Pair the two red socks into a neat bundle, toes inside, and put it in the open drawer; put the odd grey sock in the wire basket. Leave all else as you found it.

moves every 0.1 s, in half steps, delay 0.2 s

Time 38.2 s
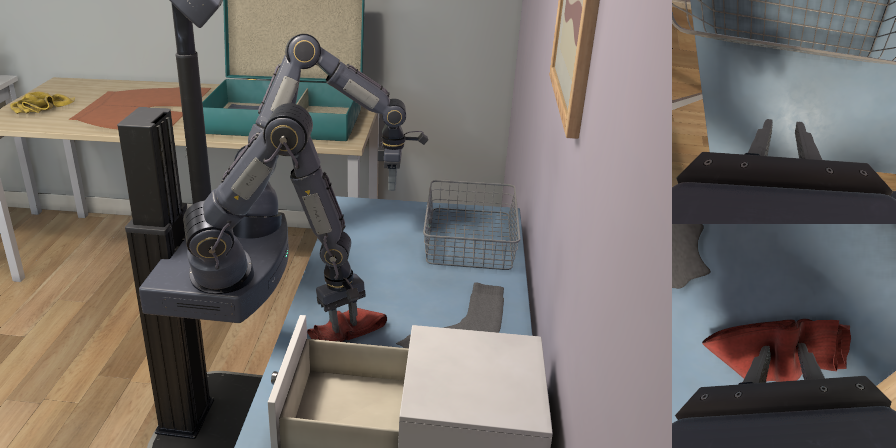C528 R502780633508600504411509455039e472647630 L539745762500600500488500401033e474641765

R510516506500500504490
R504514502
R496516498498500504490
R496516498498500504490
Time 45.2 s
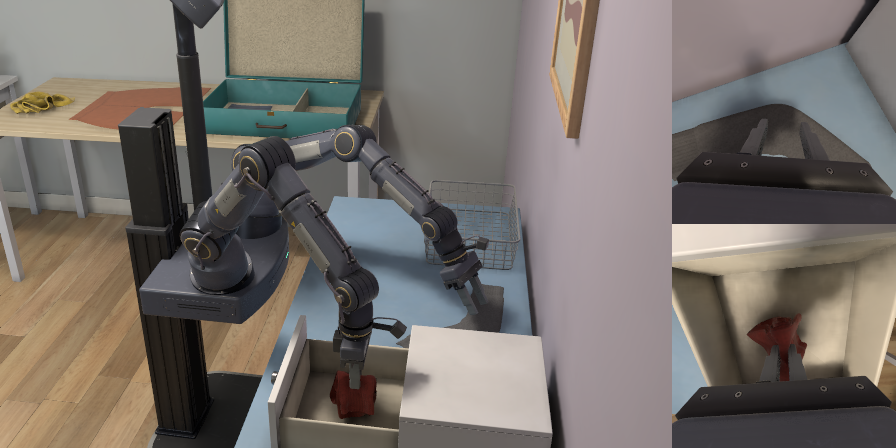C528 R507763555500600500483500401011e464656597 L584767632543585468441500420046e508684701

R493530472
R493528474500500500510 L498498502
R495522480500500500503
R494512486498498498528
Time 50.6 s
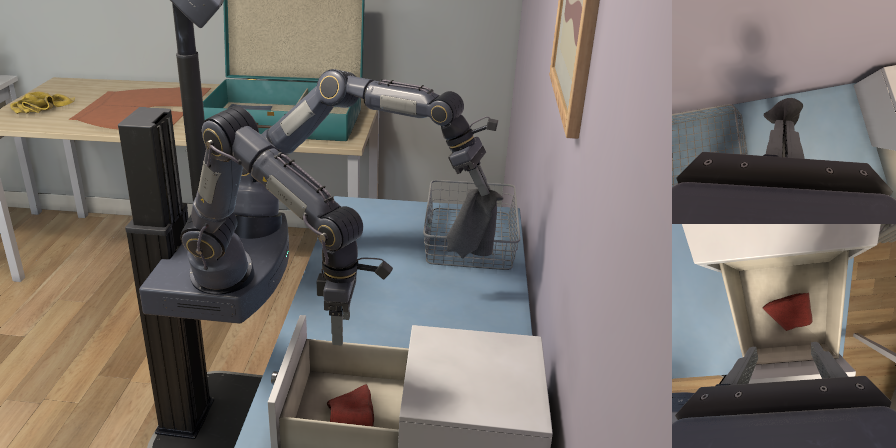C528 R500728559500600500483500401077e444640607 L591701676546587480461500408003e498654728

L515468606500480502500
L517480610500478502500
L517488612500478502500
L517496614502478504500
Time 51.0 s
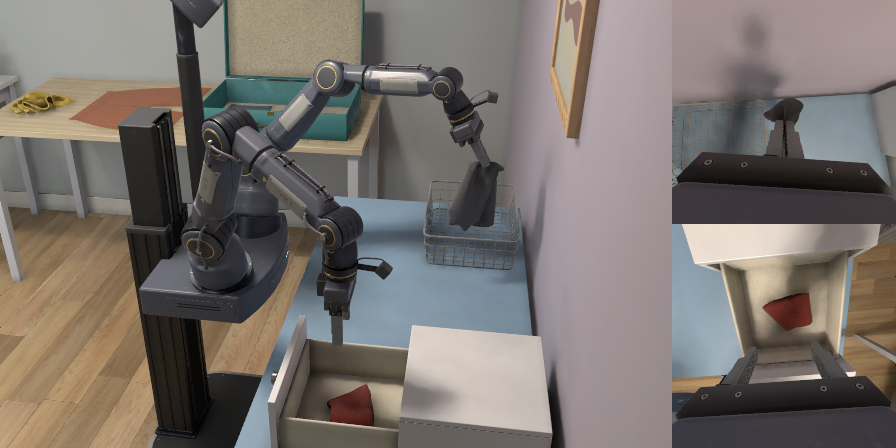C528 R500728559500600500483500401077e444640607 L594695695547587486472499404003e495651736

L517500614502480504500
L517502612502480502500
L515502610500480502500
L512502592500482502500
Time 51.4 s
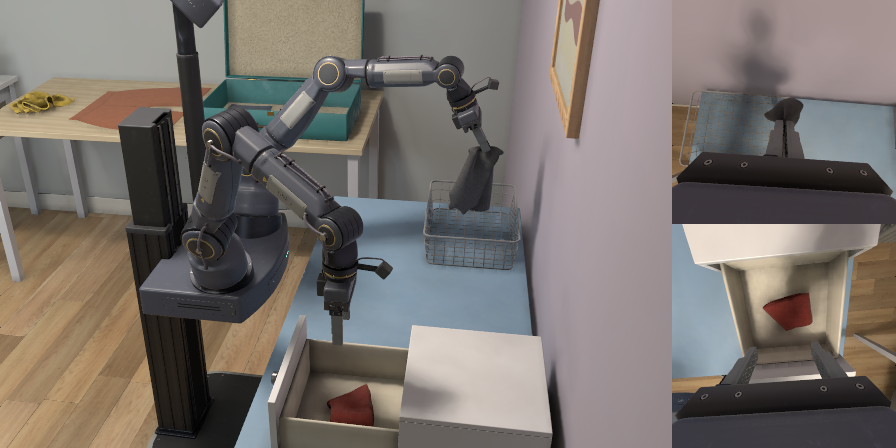C528 R500728559500600500483500401077e444640607 L598695719546588493486500401003e495651744

L510500566500488502500
L505498536
L500500514502498500500
hold
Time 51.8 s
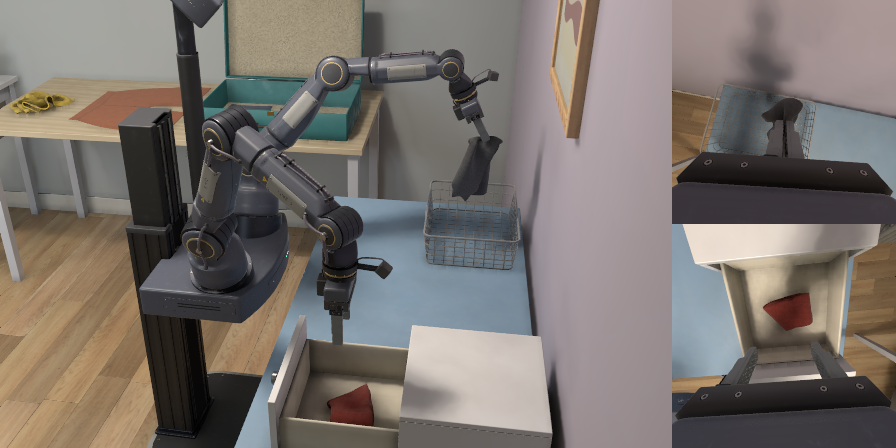C528 R500728559500600500483500401077e444640607 L601695733546589497495499400003e497652748

L498498500500498500500
hold
hold
hold
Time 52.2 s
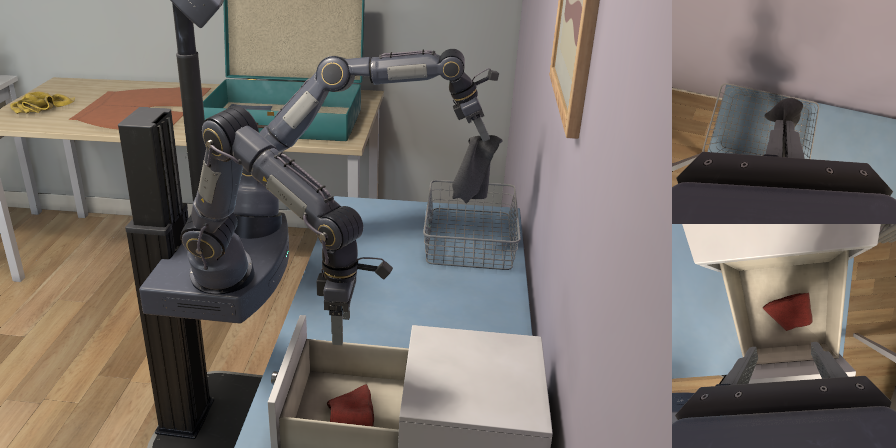C528 R500728559500600500483500401077e444640607 L601695733546589498496500400003e497652748

hold
hold
hold
hold
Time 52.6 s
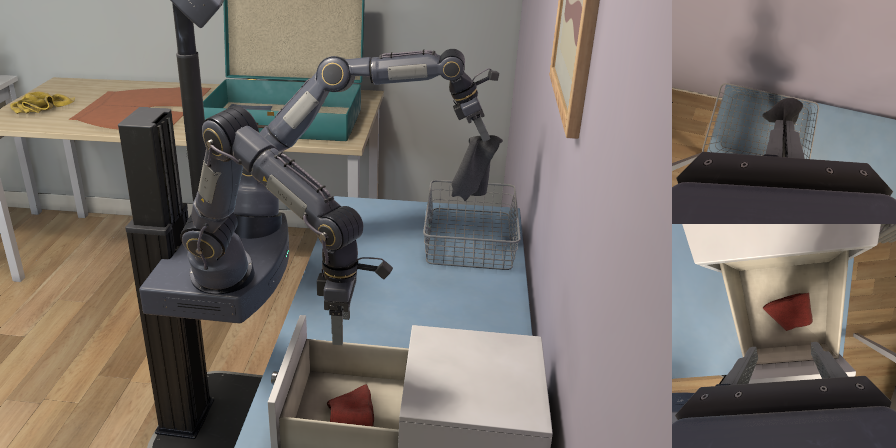C528 R500728559500600500483500401077e444640607 L601696733546589498496500400003e497652748

hold
L500534508500500506500
L502572512500498510500
L506600518500496514500
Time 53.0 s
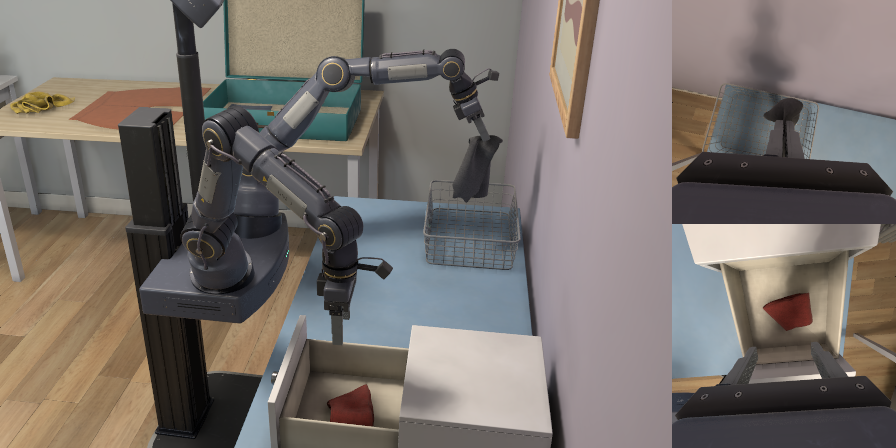C528 R500728559500600500483500401077e444640607 L601698734544590498496500400003e497653748

L506606518500496516500
L505612520502496518500
L505610520502496516500
L505602526500496512500
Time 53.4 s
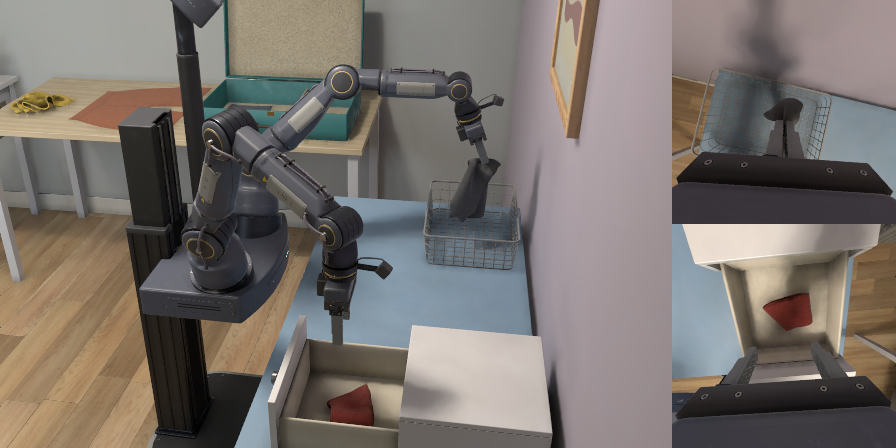C528 R500728559500600500483500401077e444640607 L602720737534594499498500400003e504661748

L503594532500494508500
L503586536500494504500
L503584540500494502500
L503584542500492502500
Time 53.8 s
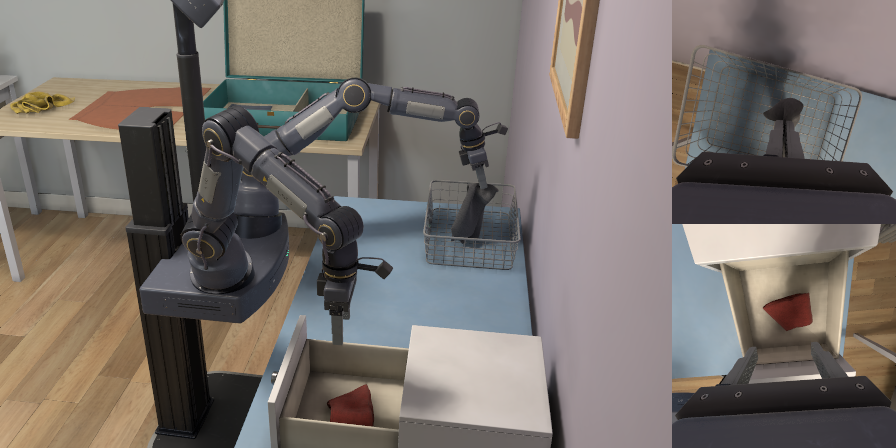C528 R500728559500600500483500401077e444640607 L603740743527596500502500400003e510669750

L503582542500492502500
L503582542500492502500
L503580542500492502500
L501574536
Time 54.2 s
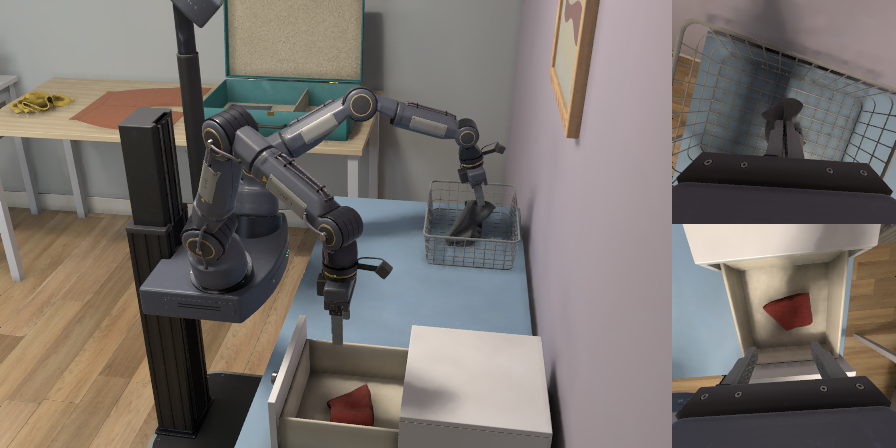C528 R500728559500600500483500401077e444640607 L604758752525597502507500400003e514678753

L501558528500496500535
L500532518500496500500
hold
hold
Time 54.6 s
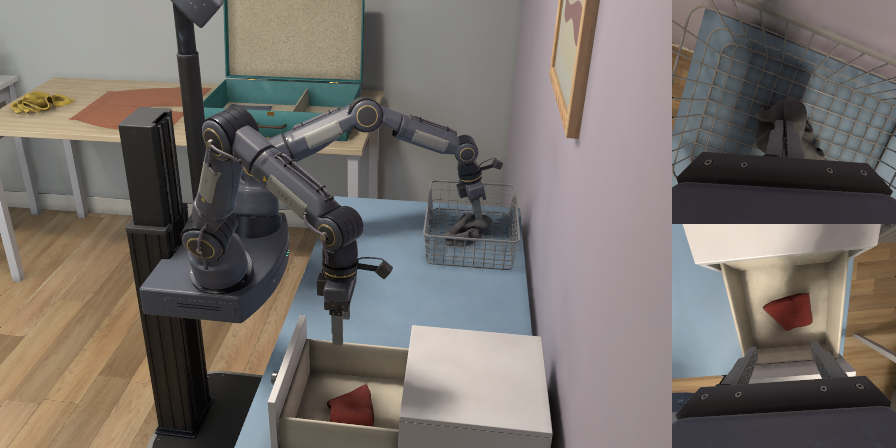C528 R500728559500600500483500401077e444640607 L605771758524597502510500401003e517685756

L498498500
hold
hold
hold
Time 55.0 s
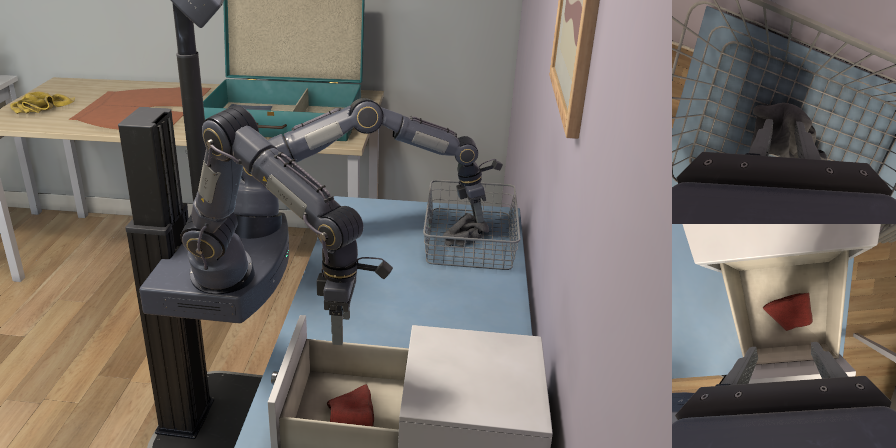C528 R500728559500600500483500401077e444640607 L605771758524597502511500401038e517685756

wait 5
L498500498
hold
L496498500
hold
L498492502
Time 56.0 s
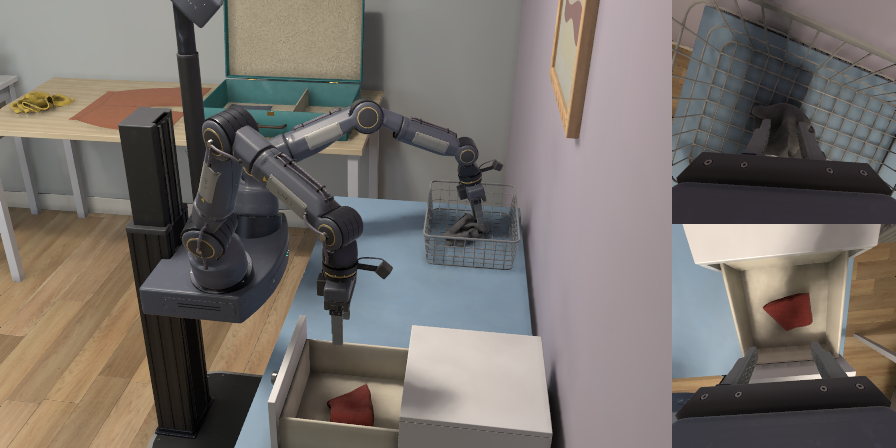C528 R500728559500600500483500401077e444640607 L605771758524597502511500401038e517685756

L494464502
L488428502
L480400503
L474392503500500500503
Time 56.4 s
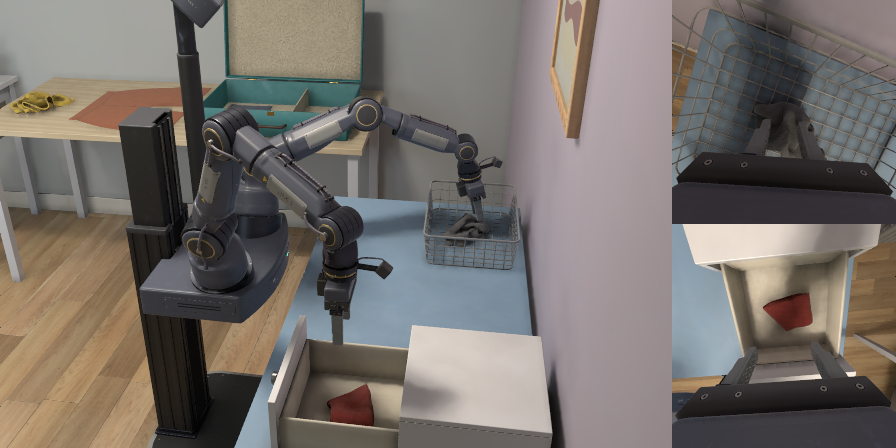C528 R500728559500600500483500401077e444640607 L604764758525597502511500401038e515680756

L460392503
L442402500500500500514
L422424500e431420520
L404440497500500500509
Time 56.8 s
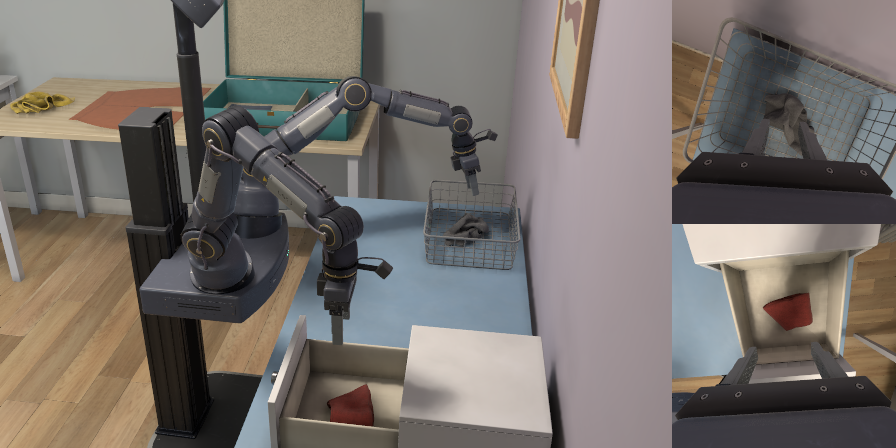C528 R500728559500600500483500401077e444640607 L596743758525597503511500401052e506665757

L394458495
L388464495500500502510
L388470495
L392470495498500502506
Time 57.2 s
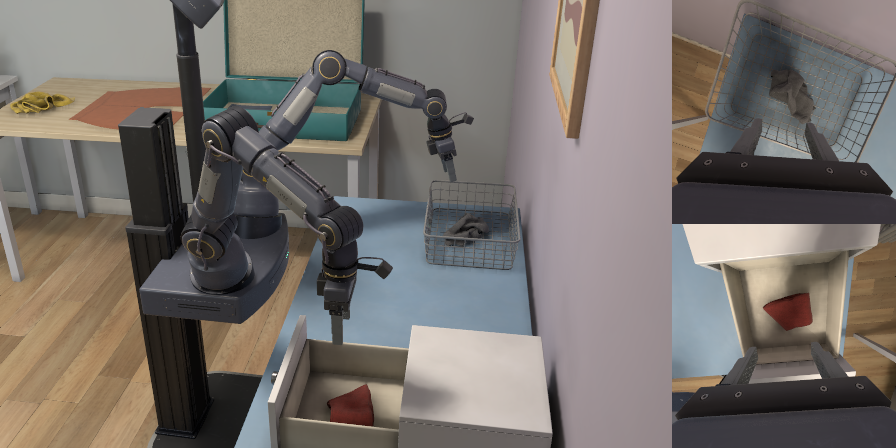C528 R500728559500600500483500401077e444640607 L575732757525597503511500401071e487648761

L408474496
L430480498
L460490499
hold
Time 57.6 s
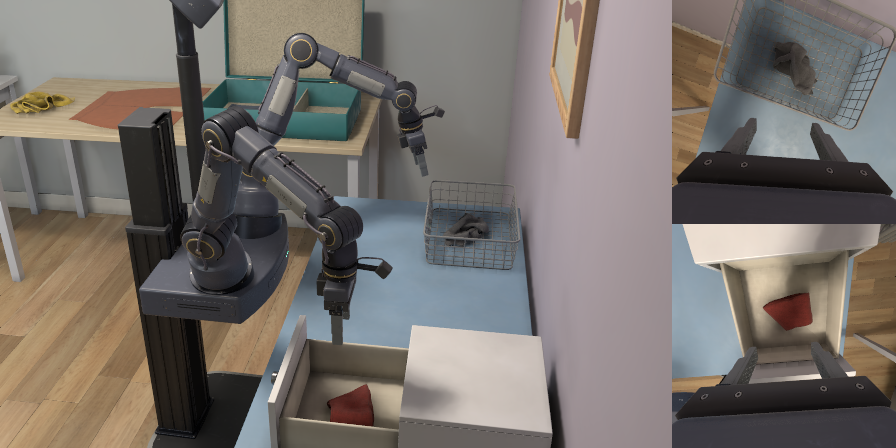C528 R500728559500600500483500401077e444640607 L556727756525597502511499401077e470640764

hold
hold
hold
hold
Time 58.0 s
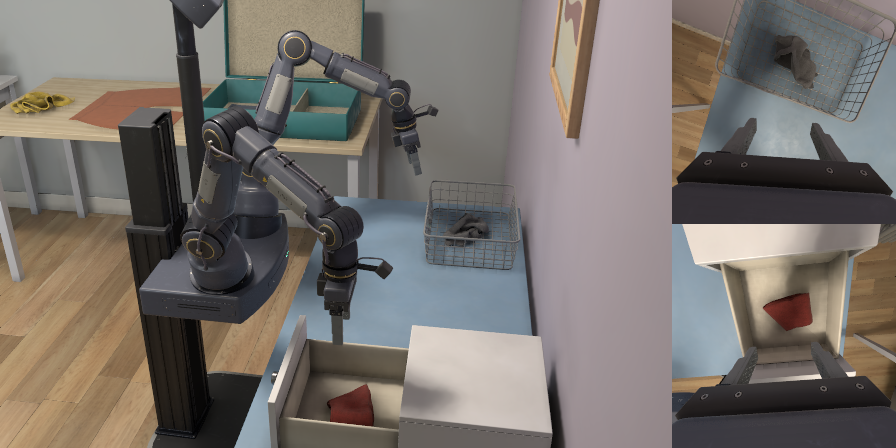C528 R500728559500600500483500401077e444640607 L555727756524597502511499401077e469639764

hold
hold
hold
hold
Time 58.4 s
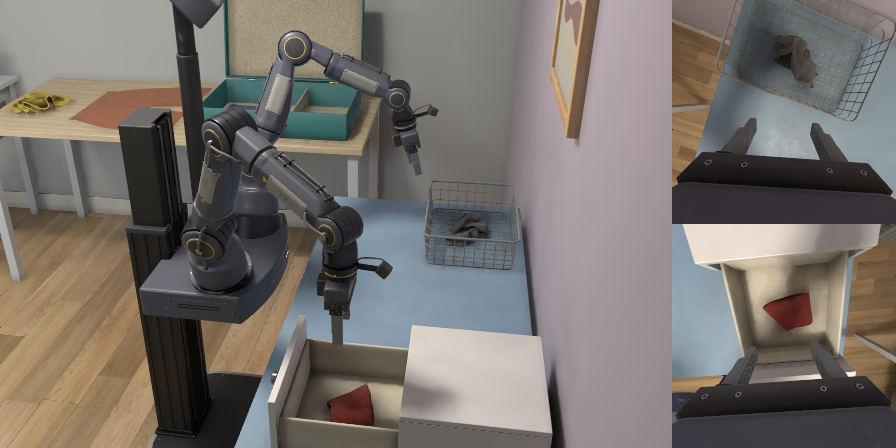C528 R500728559500600500483500401077e444640607 L555727756524597502511499401077e469639764

hold
hold
hold
hold
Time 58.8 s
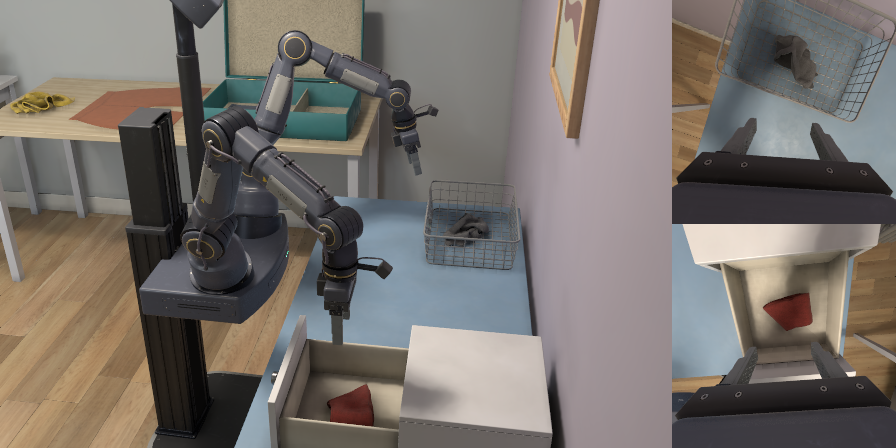C528 R500728559500600500483500401077e444640607 L555727756524597502511499401077e469639764

done
